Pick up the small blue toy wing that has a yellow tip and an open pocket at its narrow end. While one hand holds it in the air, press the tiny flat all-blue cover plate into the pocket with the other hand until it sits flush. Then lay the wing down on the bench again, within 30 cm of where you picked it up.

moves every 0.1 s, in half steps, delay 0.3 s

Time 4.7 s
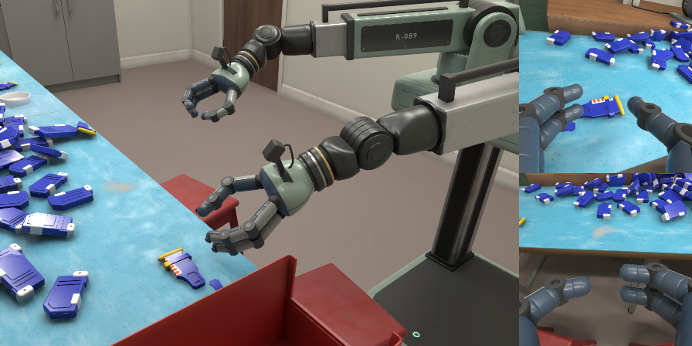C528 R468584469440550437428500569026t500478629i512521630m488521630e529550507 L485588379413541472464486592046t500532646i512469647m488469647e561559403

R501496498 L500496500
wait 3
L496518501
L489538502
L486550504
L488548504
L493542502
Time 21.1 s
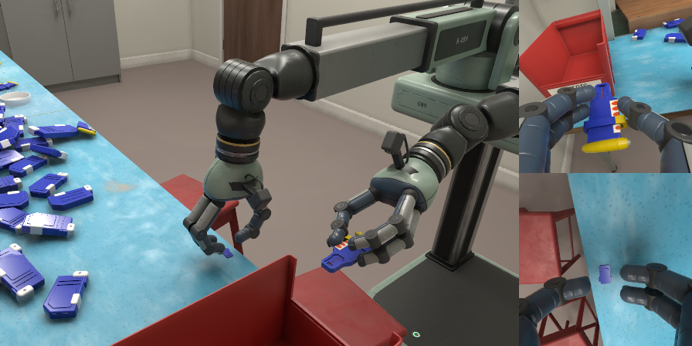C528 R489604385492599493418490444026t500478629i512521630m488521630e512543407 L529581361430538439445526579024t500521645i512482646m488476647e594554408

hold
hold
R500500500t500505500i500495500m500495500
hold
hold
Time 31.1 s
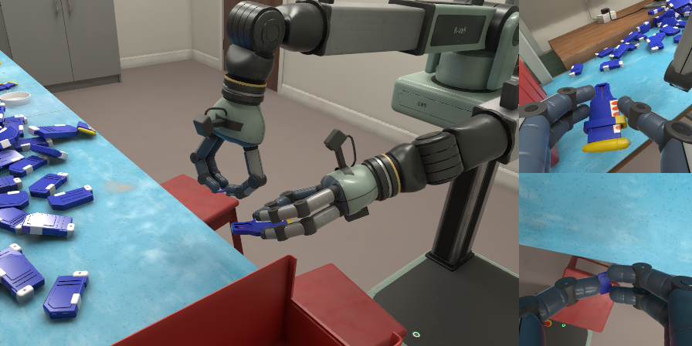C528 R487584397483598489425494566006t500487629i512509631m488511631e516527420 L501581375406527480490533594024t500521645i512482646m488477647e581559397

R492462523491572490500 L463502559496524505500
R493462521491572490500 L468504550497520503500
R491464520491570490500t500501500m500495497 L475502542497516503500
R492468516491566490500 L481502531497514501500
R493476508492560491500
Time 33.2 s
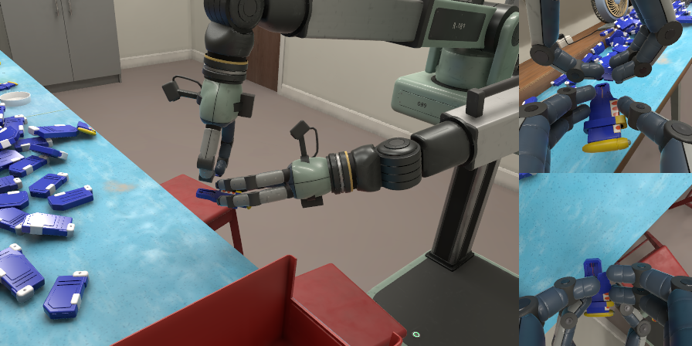C528 R482580394487599490511511599006t500486629i512509630m488510631e509522416 L490582392403523503512538592024t500521645i512482646m488477647e572563400

R498510493
R499506497
hold
R500500500
hold
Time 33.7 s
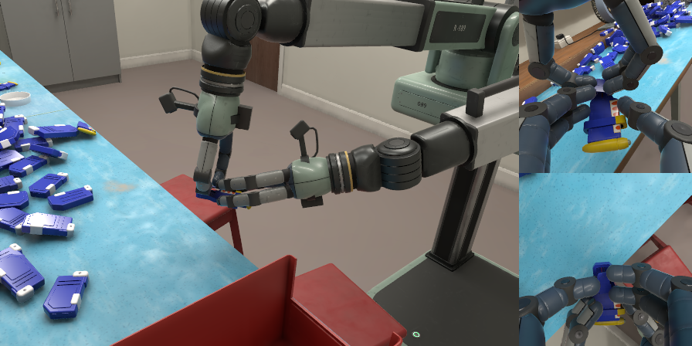C528 R481582392487599490512511599006t500486629i512509630m488510631e509524414 L490582392403523503512538592024t500521645i512482646m488477647e572563400

hold
R500500500
R500502500502498501500
R500504500
Rm500497497
R500502500t500501500i500499499m500499499
Rt500499500i500501500m500501500
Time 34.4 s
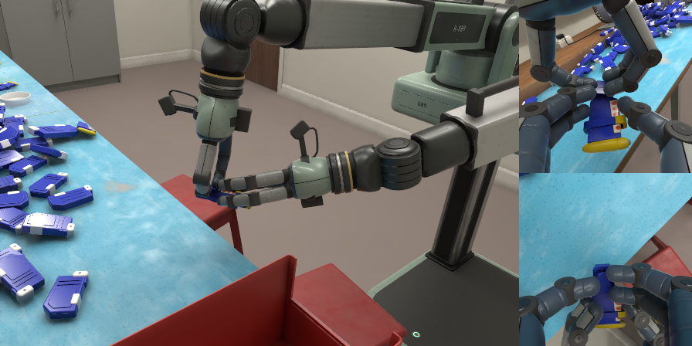C528 R481583392487599491511511599006t500486629i512509630m488510631e509525414 L490582392403523503512538592024t500521645i512482646m488477647e572563400

Rt500496500i500503500m500503500
Rt500494500i500505500m500505500
Rt500494500i500509500m500508500
Rt500497500m500506500
hold
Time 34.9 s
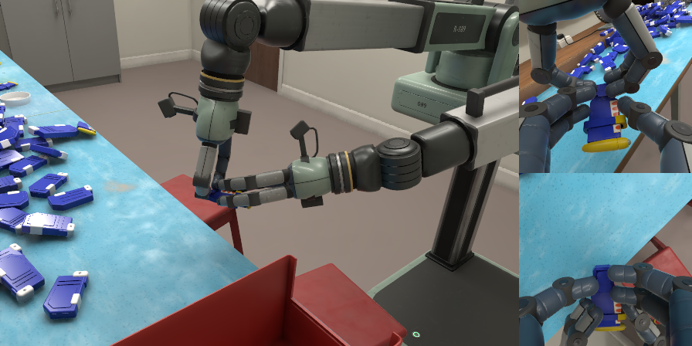C528 R481584392487599491511510599013t500483630i512512630m488513631e508525414 L490582392403523503512538592024t500521645i512482646m488477647e572563400

hold
hold
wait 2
R496498507485498501500
R492498510470496502500
R490496511457496502500
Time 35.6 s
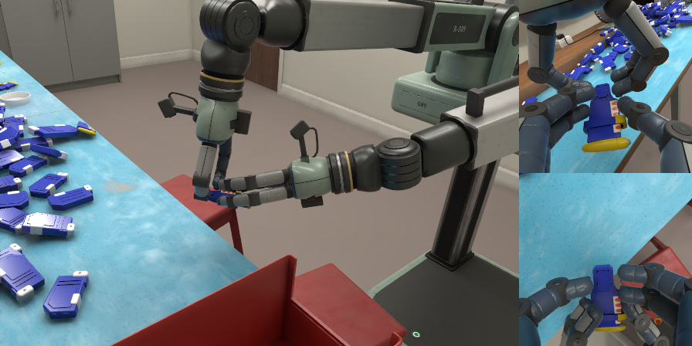C528 R481584392487599491511510599022t500480630i512519631m488519631e508525414 L490582392403523503512538592024t500521645i512482646m488477647e572563400

R490496505452494505500
R490496503449494506500
R492498504449494506500
R496500505449494506500
R498502506450494504500
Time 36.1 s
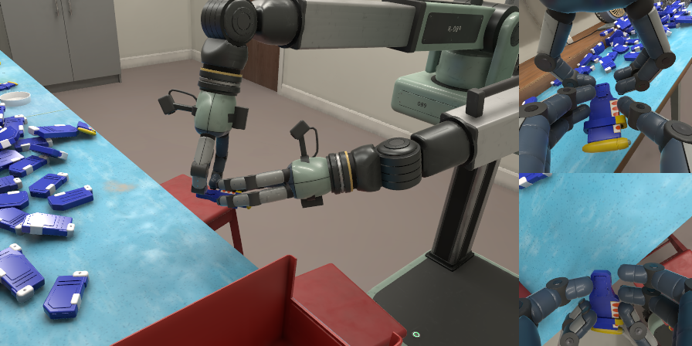C528 R479583393485593465507536593022t500480630i512519631m488519631e509529429 L490582392403523503512538592024t500521645i512482646m488477647e572563400

R498504506450494504500
R499504504449494506500
R501506503449494506500
R502506501449494506500
R500506500449494506500
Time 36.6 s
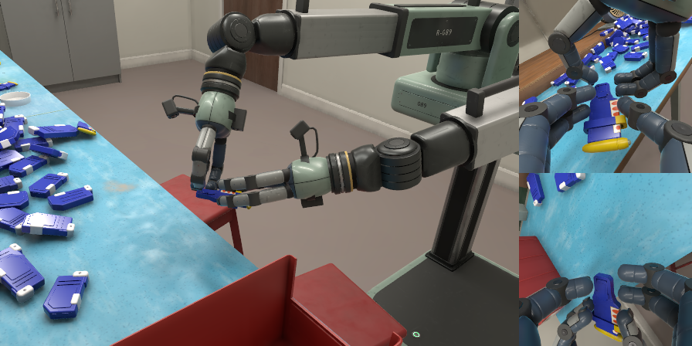C528 R479584393485576437502564577022t500480630i512519631m488519631e510538445 L490582392403523503512538592024t500521645i512482646m488477647e572563400

R500506500449494506500
R504504499449494506500
R507504498449494506500
R510504497450494504500
R508506496450494504500
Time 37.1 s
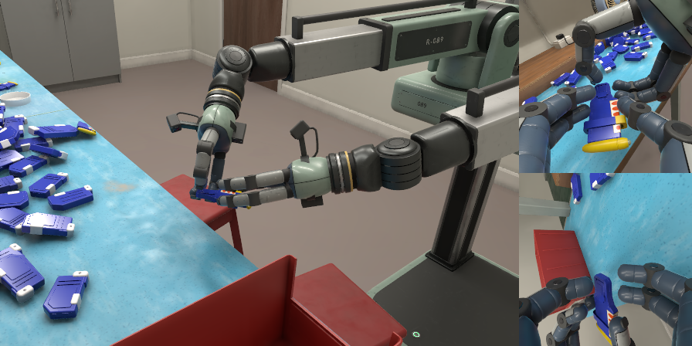C528 R479585392486549414496586550022t500480630i512519631m488519631e510553456 L490582392403523503512538592024t500521645i512482646m488477647e572563400

R508504494449494506500
R508504494449496506500
R506500494449496506500
R504500493454496505500
R500502494466496505500
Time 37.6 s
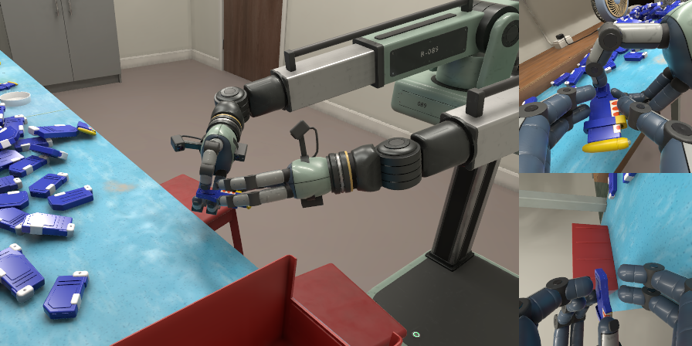C528 R481585391489512401490599513022t500480630i512519631m488519631e510571461 L490582392403523503512538592024t500521645i512482646m488477647e572563400

R499506496
R501508498491498501500
R501508498
hold
hold
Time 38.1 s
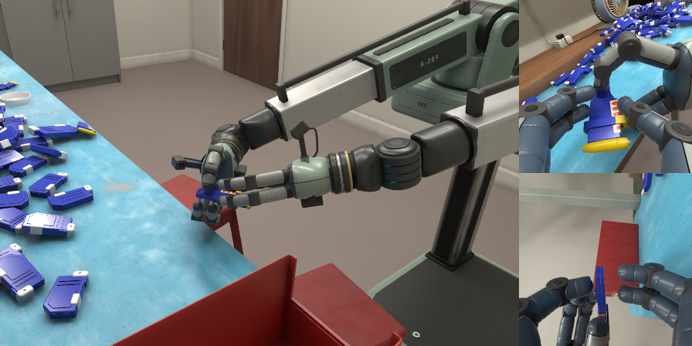C528 R481585390491491401487599492022t500480630i512519631m488519631e508583460 L490582392403523503512538592024t500521645i512482646m488477647e572563400

R500500500
hold
R497498501
hold
R496498499
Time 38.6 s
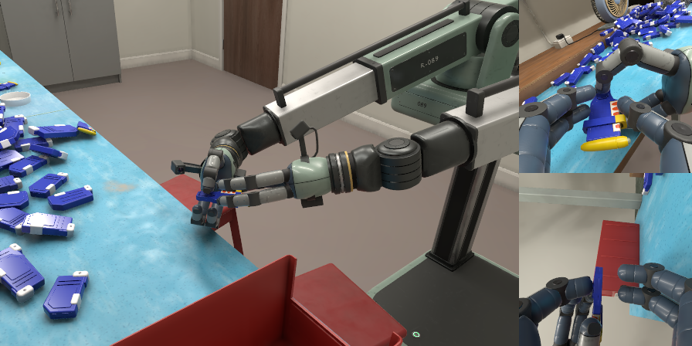C528 R481587390491490401488599491022t500480630i512519631m488519631e508584459 L490582392403523503512538592024t500521645i512482646m488477647e572563400

R499498497
R499498496
hold
R501498496
R501496498t500505500i500495500m500495500
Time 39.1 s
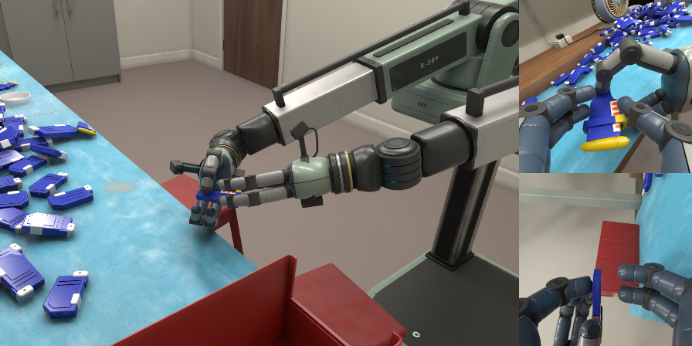C528 R480587390491490401488599491022t500480630i512519631m488519631e507584459 L490582392403523503512538592024t500521645i512482646m488477647e572563400

R503488499
R504480501t500502499i500500499m500500499
R506482502t500504497i500499498m500499498
R504488501t500510495i500494497m500494497
Rt500512494i500490496m500490496
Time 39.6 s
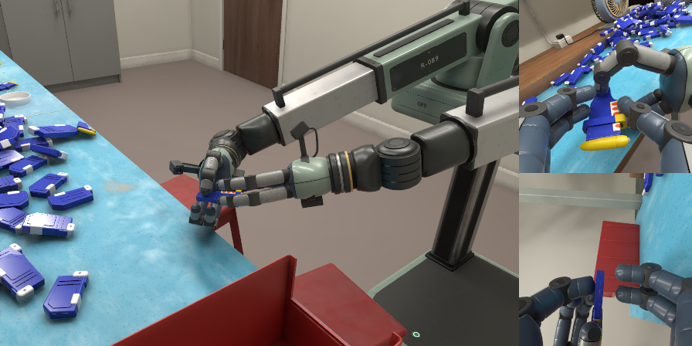C528 R480586389491490401488599491015t500483630i512515631m488515631e508583459 L490582392403523503512538592024t500521645i512482646m488477647e572563400

Rt500500503i500498502m500498502
Rt500495503i500502502m500503502
Rt500501500i500498500m500499500
Rt500508495i500493496m500493496
Rt500511493i500491495m500490495
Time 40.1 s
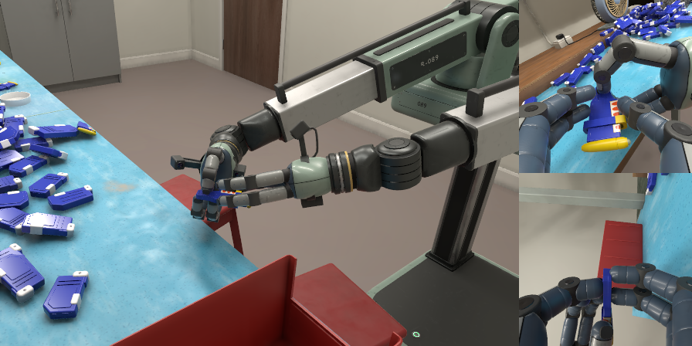C528 R481584389491490401488599491006t500489628i512512630m488512629e508582459 L490582392403523503512538592024t500521645i512482646m488477647e572563400

Rt500509495i500492496m500492497
Rt500509495i500492497
hold
Rt500507496i500494497m500494497
Rt500502499i500498499m500498499
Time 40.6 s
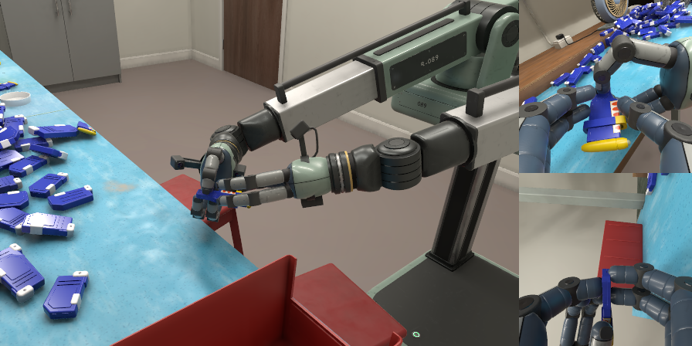C528 R481584389491490401488599491003t500490627i512510629m488510629e508582459 L490582392403523503512538592024t500521645i512482646m488477647e572563400

Rt500499500i500501500m500501500
Rt500497500i500503500m500503500
Rt500495500i500505499m500505499
Rt500491502i500508500m500508500
Rt500493501i500505501m500506501
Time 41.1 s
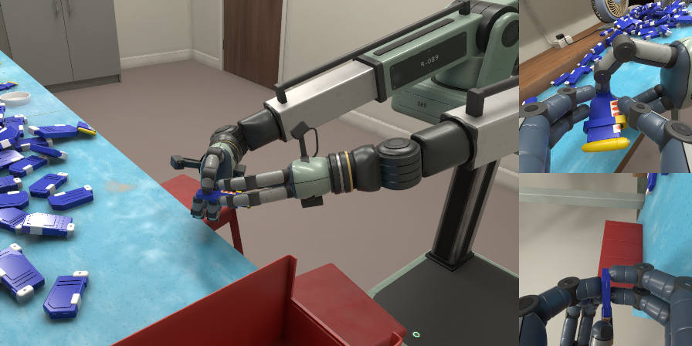C528 R481584390491490401488599491006t500488628i512512630m488511629e508582459 L490582392403523503512538592024t500521645i512482646m488477647e572563400

hold
Ri500501501
Rm500501501
Rt500500501
hold
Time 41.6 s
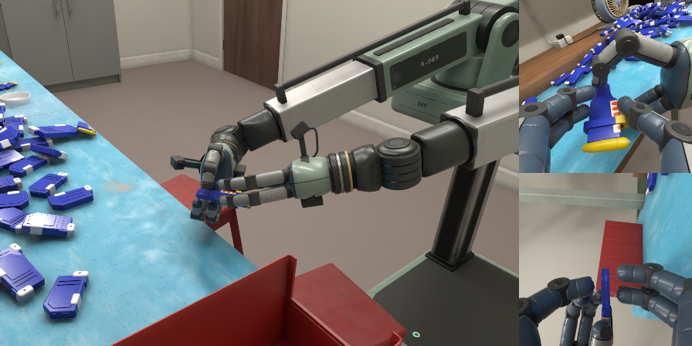C528 R481584389491490401488599491021t500480629i512519630m488518630e508582459 L490582392403523503512538592024t500521645i512482646m488477647e572563400

hold
R502498507 L501498485
R502496513503500499500 L497498472
R504492520506502500500 L493502459501500498500
R503484522513502500500 L488512454503500497500
R505472523522502499500 L481530456505500491500
R506460521531502496500 L474548459509500486500
R507452522537504496500 L471560467510500484500
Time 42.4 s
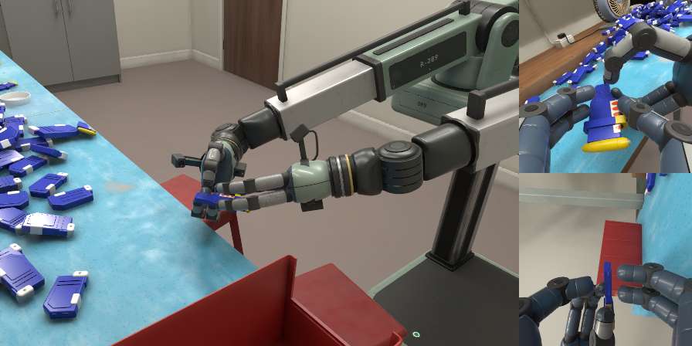C528 R481584392491492401488599493021t500480630i512519630m488519631e509579462 L489583388403524503512537592024t500521645i512482646m488477647e570563395

R512448521544506496500 L471562473510500484500
R516448522546506497500 L477558481509500486500
R518450523548506495500 L483548488506500489500
R519450524548506495500 L490538492
R519450524546506495500 L495530496
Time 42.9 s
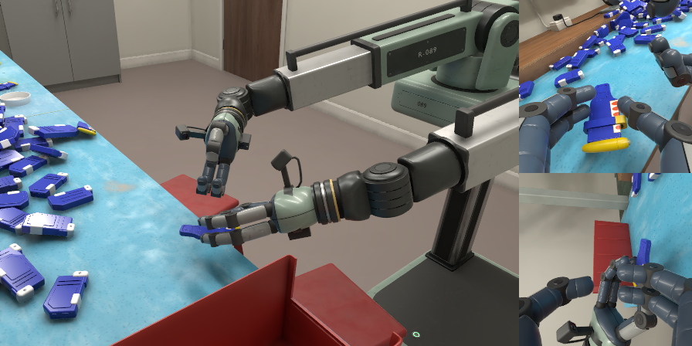C528 R483575396488519402491598520021t500480630i512519630m488519631e513559465 L483594380406533505515530594024t500521645i512482646m488477647e563569388

R519452524546506497500 L499524497
R518456523544506496500 L500518500t500497499m500505499
R511468517532504498500 L500510500t500499500m500502500
R508480509 Lt500501500i500499500m500499500
Lt500503500i500496500m500497500
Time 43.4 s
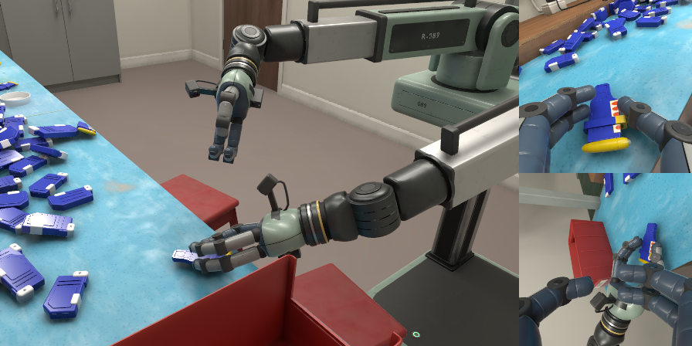C528 R486567401486547413495588548021t500480630i512519630m488519631e519537464 L482601380407535505516528595024t500521645i512482646m488477647e561573387

Lt500505500i500494500m500495500
Lt500509500i500491501m500493500
Li500492501m500497500
Lt500507500
Lt500506500
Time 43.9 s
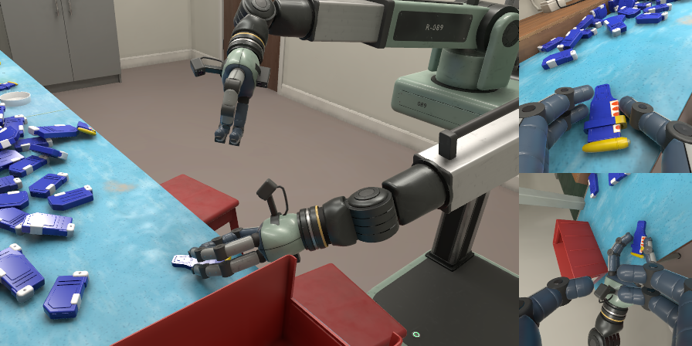C528 R488564403485556419496582557021t500480630i512519630m488519631e520532463 L482602380407535505516528595035t500526645i512476646m488471647e561574387

hold
Lt500505501
Lt500505501m500500499
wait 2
L504492501
L506480502501500498500t500504501
L511468499501500496500
R500498500 L518456498500500494500t500499500
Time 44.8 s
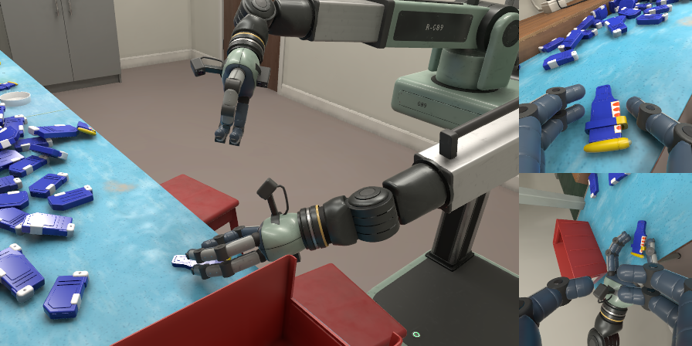C528 R488564403485556418496582557021t500480630i512519630m488519631e519532463 L482602379407535505516528595043t500531645i512471647m488470646e561573387

L531448496499500489500t500497500
L540440495497500484500
L550434496498500480500
L553432495497500478500t500499500
L553434495497500478500
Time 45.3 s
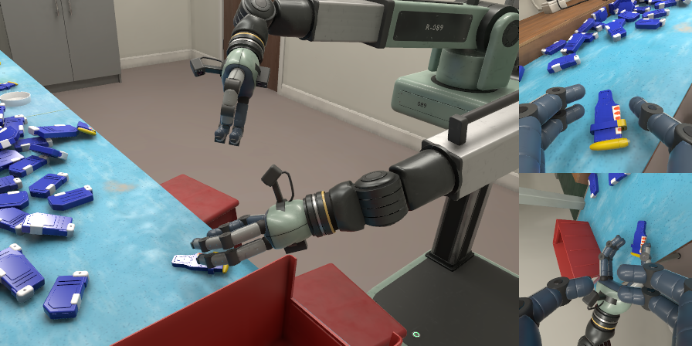C528 R488564403485556418496582557021t500480630i512519630m488519631e519532463 L486593379409540505518527595044t500532646i512471647m488470646e564564387

L546442495498500480500
L531460496499500485500
hold
hold
hold
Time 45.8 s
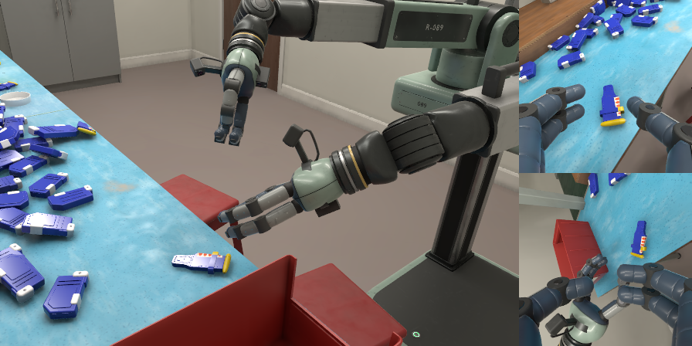C528 R488564403485556418496582557021t500480630i512519630m488519631e519532463 L495582378415552505521526594043t500531646i512471647m488470646e570547387

hold
L502498501
hold
hold
hold
